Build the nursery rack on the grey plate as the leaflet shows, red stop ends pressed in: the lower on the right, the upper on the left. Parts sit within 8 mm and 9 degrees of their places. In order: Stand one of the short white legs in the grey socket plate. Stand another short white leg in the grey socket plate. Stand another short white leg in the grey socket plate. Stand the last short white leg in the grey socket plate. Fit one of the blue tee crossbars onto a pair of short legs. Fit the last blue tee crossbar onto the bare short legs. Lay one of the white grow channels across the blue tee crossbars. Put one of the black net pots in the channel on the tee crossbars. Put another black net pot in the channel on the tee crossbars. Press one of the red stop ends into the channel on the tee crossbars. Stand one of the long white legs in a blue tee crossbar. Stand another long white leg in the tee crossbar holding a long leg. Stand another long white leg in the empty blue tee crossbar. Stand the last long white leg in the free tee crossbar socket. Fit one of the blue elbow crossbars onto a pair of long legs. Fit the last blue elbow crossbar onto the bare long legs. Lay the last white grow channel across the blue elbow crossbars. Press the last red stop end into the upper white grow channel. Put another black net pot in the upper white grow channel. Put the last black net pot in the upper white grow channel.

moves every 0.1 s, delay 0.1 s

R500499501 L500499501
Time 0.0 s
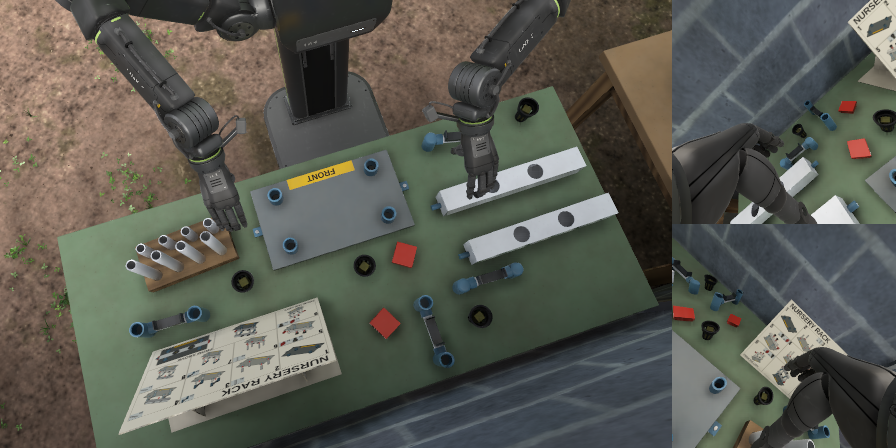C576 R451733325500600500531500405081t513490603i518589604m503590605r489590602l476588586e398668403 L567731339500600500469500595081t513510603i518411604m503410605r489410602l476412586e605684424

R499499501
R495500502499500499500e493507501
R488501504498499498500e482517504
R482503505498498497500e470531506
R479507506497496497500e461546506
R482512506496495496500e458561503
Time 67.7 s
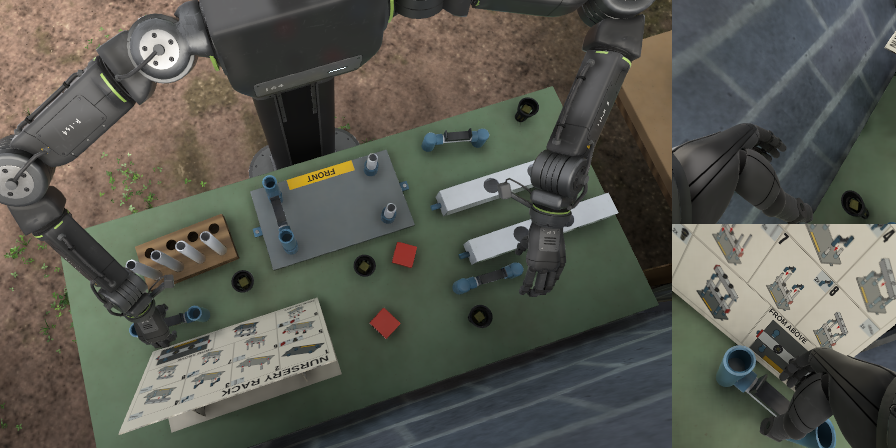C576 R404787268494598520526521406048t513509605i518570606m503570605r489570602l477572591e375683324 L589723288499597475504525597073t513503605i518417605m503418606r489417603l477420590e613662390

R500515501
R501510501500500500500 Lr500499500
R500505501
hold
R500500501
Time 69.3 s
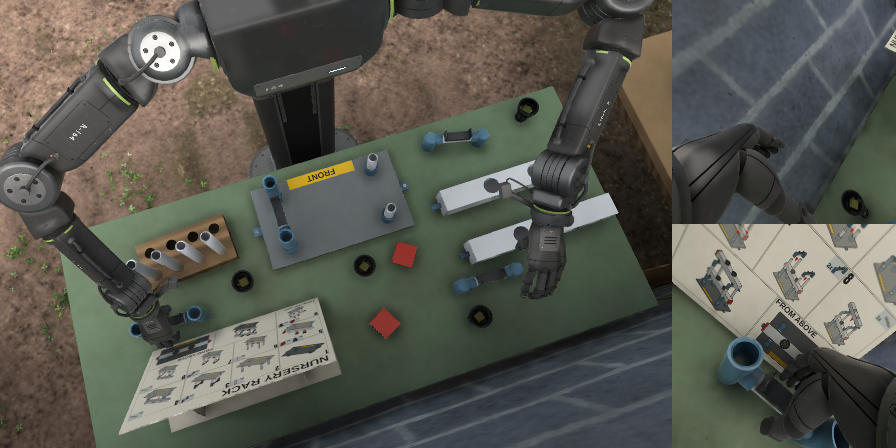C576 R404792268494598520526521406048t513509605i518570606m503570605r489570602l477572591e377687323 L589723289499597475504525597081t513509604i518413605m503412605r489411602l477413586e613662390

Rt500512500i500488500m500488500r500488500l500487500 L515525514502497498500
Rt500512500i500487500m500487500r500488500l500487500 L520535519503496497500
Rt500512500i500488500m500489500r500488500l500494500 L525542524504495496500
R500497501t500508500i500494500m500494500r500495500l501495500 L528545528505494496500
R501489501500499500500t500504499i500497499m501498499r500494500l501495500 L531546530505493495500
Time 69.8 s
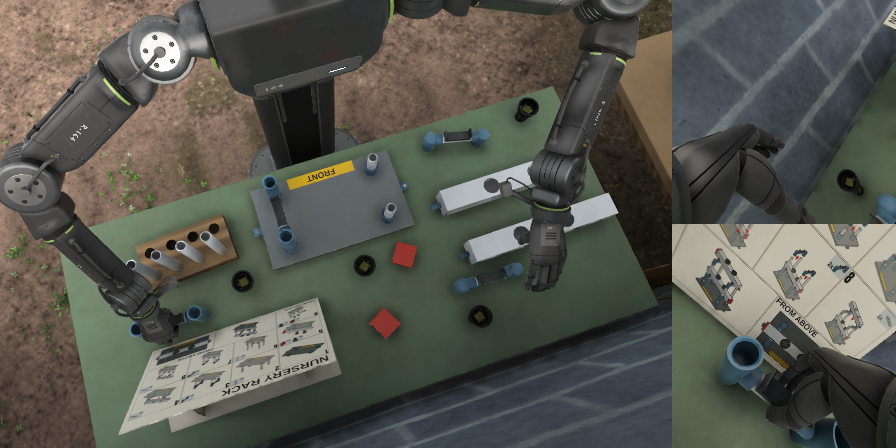C576 R404793268494598520526521406020t513522605i518554606m503554606r489554602l476554592e377687323 L595734294503597477501522597081t513509604i518413605m503412605r489411602l477413586e613666393

R504478502500497500500t501514495i500494497m501497497r500498499 L532545531506492494500
R514468503500493500500t502522492i499489496m501495497 L534545532506491493500
R526463505500489499500t502524490i499488495m500494497r501497499 L534544533507491493500
R542462507500485499500t501523491i499486495m500492497r501497499l500498500 L534544532507490492500
R554464508500482499500t500522492i500485495 L534544532508490492500e499510496
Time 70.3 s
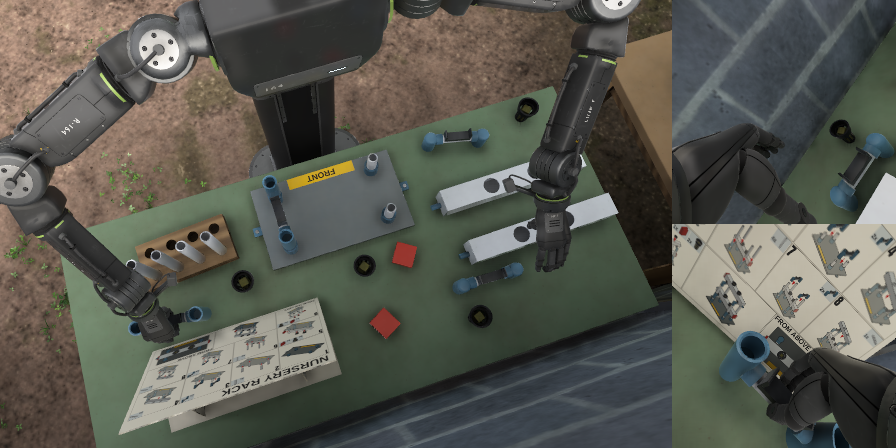C576 R408784269493598519532521408016t514524604i517554606m503553605r489552602l477550592e374682324 L609753307513598487491515599081t513509604i518413605m503412605r489411602l477413586e613672397

R562468509500480499500 L533544531509489491500
R566472511500480498500e510498486 L532544531509488491500
R567475513500480498500e514500482 L529543530509488490500
R568476515500480498500e517502480 L524541528508489491500
R567479518500479498500e520504478 L516535521507491492500
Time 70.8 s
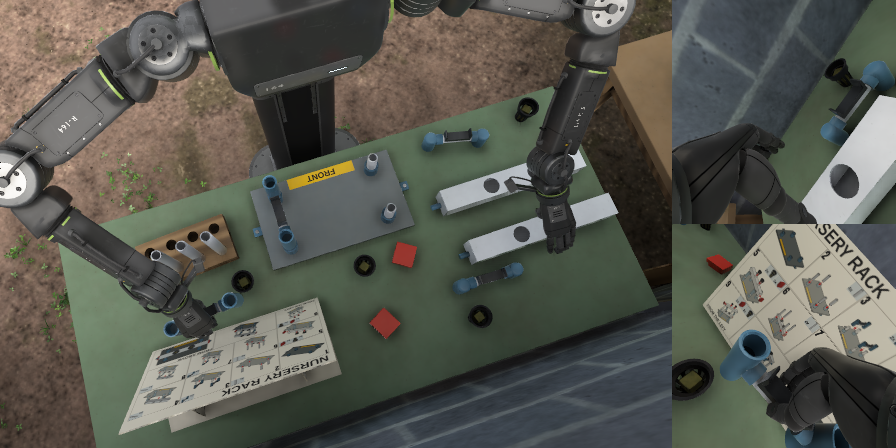C576 R432771272489598516556520420016t514524604i518554606m503553605r490551602l477549592e376679321 L624772320526597502477504597081t513509604i518413605m503412605r489411602l477413586e612677395

R567480521500479498500 L509528514505493495500
R565483526500479498500 L503517507503496497500
R564485530500480499500 L500508503
R563487534500480499500t498521492l501499500
R562489537500480498500 L499500501
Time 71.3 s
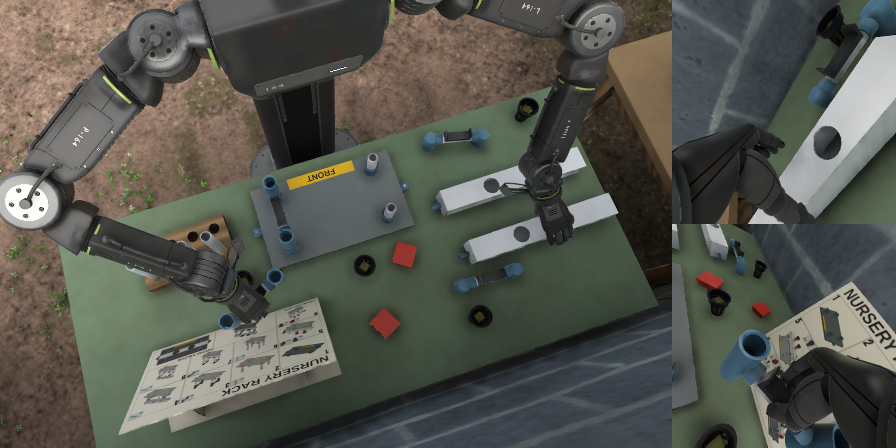C576 R460763281487598513578518440016t514524604i518554606m503553605r490551602l477549592e385682312 L628783326532594511468500595081t513509604i518413605m503412605r489411602l477413586e610682390

R561490538500479498500e538510476
R560491540500479498500e542510476
R559492541500479498500e546510477
R558493543500479498500e549512480
R556494545500479498500e551513483
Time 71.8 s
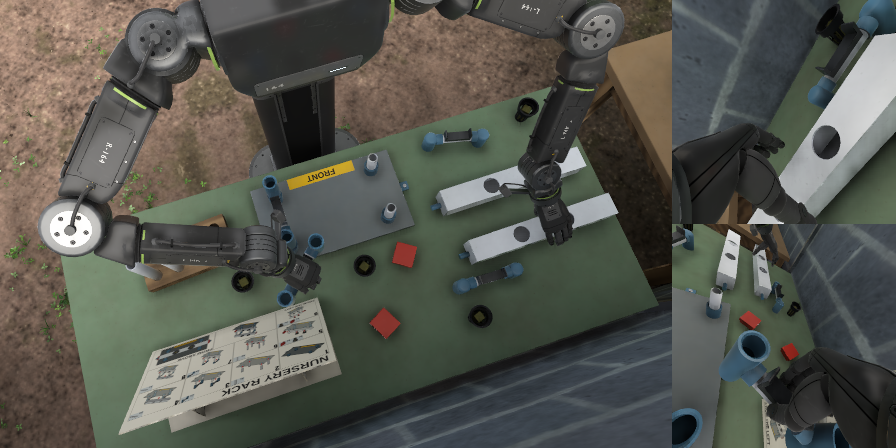C576 R486760296485599508592517466016t514524604i518553606m503553605r490551602l477549592e400687302 L628783326532594511468500595081t513509604i518413605m503412605r489411602l477413586e610683390

R554496548500479498500e553513486
R550498552500479498500e554513489
R546500556500479498500
R542502559500479498500
R539504561500479498500m501494498
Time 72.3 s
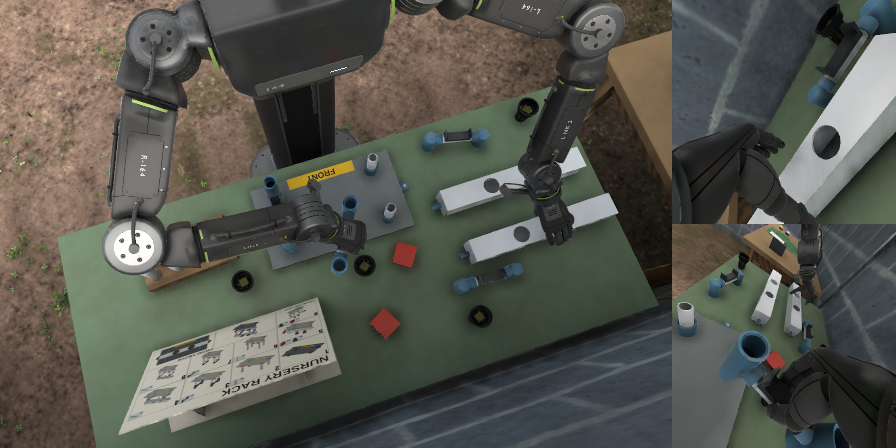C576 R509758316485599503599515496016t513524604i518553605m503553605r490551602l477549592e422692296 L628783326532594511468500595081t513509604i518413605m503412605r489411602l477413586e610683390

R536506563500479498500
R534507562500479498500
R531508559500480498500
R527508553500482498500e548509513
R519511540500486499500e536508512
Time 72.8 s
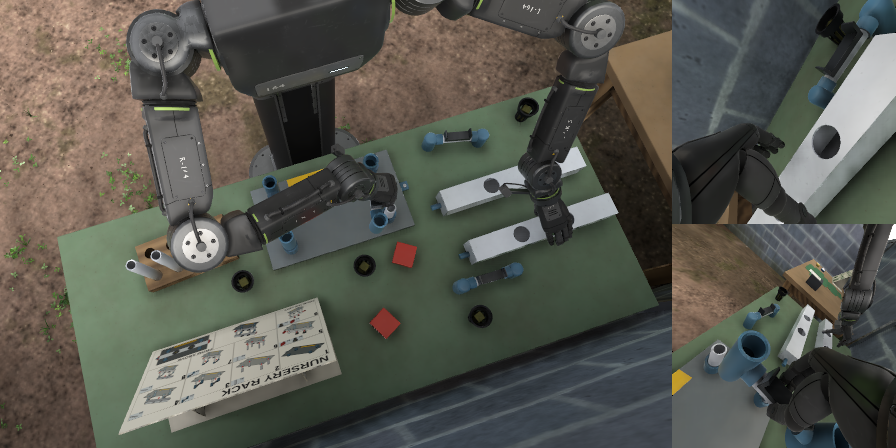C576 R525761341487599499596513526016t513524604i518553606m504553606r490551602l477549592e445700299 L628783326532594511468500595081t513509604i518413605m503412605r489411602l477413586e611683390

R511513526500490499500e523507510
R505511513
hold
hold
hold
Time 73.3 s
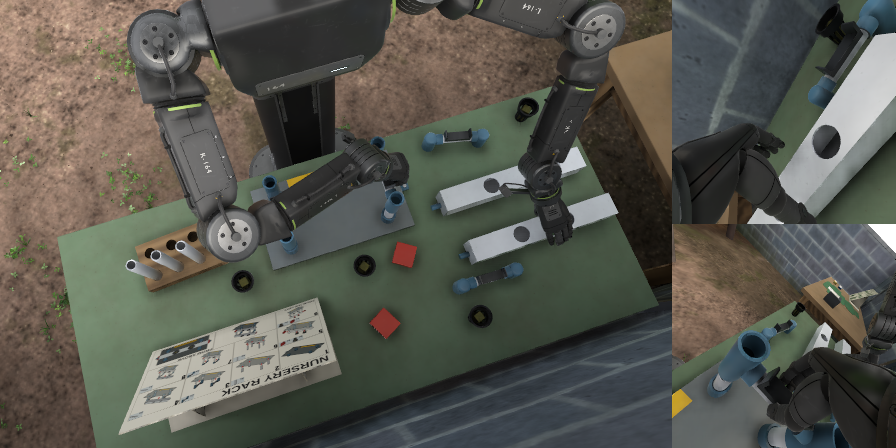C576 R531766352488599497591512539016t513524604i518553605m504553606r490551602l477549592e455703303 L628783326532594511468500595081t513509604i518413605m503412605r489411602l477413586e610683390

hold
R498500501498500499500
R497501502497499498500t498521493i499486496r500497499l501498499
R496502502496499497500
R496503502496499497500
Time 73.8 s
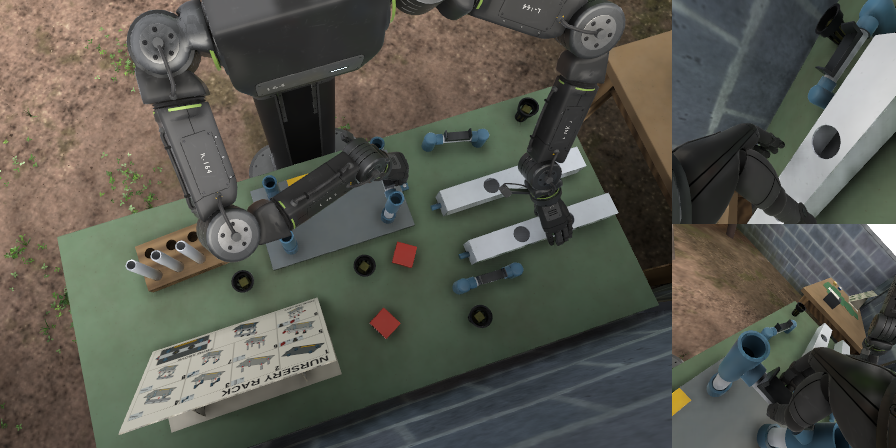C576 R531766352489599495591512539016t513524604i518553606m504553605r489551602l478548592e455703303 L628783326532594511468500595081t513509604i518413605m503412605r489411602l477413586e610683390

R497506501
R498508501
R498510501499500500500
R499510501
hold
